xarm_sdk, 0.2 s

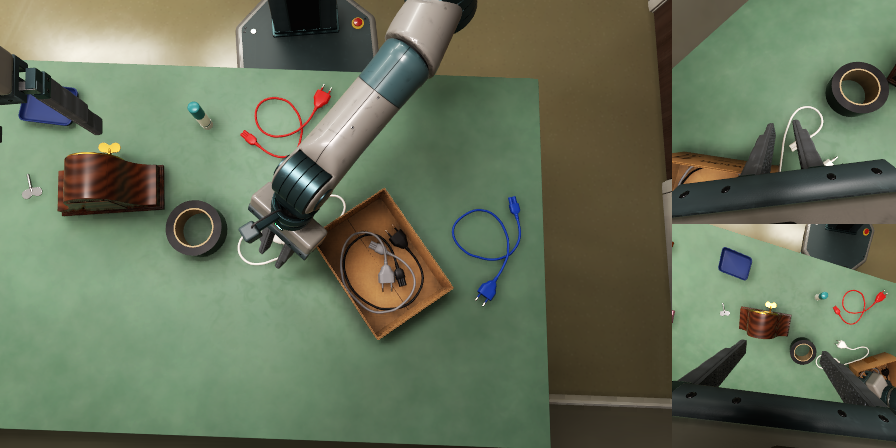R 658 -353 353, 0 0 -100, 0 100 0, 128. L 835 -86 96, 30 -31 -90, -73 -69 0, 31. Camera 903 27 906, -14 2 -99, 9 100 0
right.set_servo_cartesian([657.6, -353.2, 353.5, 179.9, -0.1, 180.0])
right.set_gripper_position(850)
left.set_servo_cartesian([835.5, -85.6, 96.2, -179.8, -25.7, -46.8])
left.set_gripper_position(206)

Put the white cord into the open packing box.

right.set_servo_cartesian([658.1, -352.8, 353.2, 180.0, -0.1, 180.0])
left.set_servo_cartesian([835.6, -93.7, 57.7, -180.2, -26.0, -45.8])
